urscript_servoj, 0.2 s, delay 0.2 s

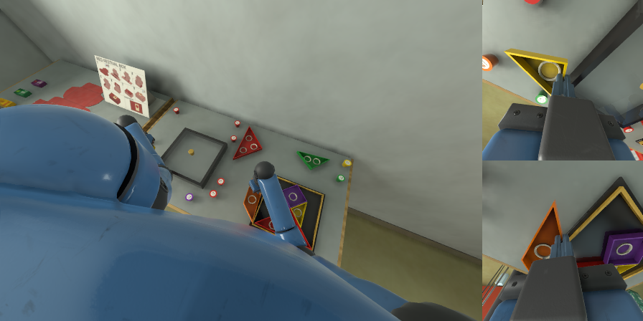R joints -43 7 98 0 -105 -6, 370 59 76, 0 0 -100, 76 -65 0, 2. L joints 62 29 69 0 -98 -35, 329 684 93, 0 1 -100, 45 -89 -1, 2. Torso joints 722. Base. Camera 90 28 850, 45 20 -87, 41 -91 0
servoj([-0.7567, 0.1241, 1.7165, 0.0019, -1.8362, -0.1068]) # right
rq_move(249) # right
servoj([1.0815, 0.5104, 1.2063, -0.0031, -1.7110, -0.6180]) # left
rq_move(249) # left
set_torso([0.722])
set_base([0.000, 0.000, 0.0000])

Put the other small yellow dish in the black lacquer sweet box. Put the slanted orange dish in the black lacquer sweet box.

servoj([-0.4674, -0.0563, 1.9398, 0.0010, -1.8856, -0.3655]) # right
rq_move(254) # right
servoj([0.9099, 0.2656, 1.6431, 0.0008, -1.9096, -0.9299]) # left
rq_move(255) # left
set_base([0.000, 0.000, -0.0003])
